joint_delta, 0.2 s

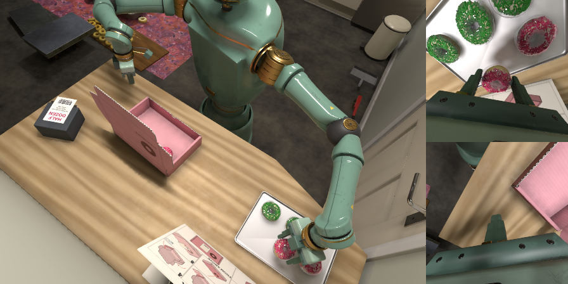R joints 99 42 -76 118 137 -126 149, 451 -160 107, -1 0 -100, 46 89 0, 0. L joints 121 84 -109 62 133 -96 -25, 466 661 72, 21 -12 -97, 50 87 0, 62. Torso joints 215. Base. Camera 766 557 873, -41 -33 -85, -73 68 8

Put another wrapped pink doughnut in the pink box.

R499502500504499501500500 L538540533646461454679497 B500500500
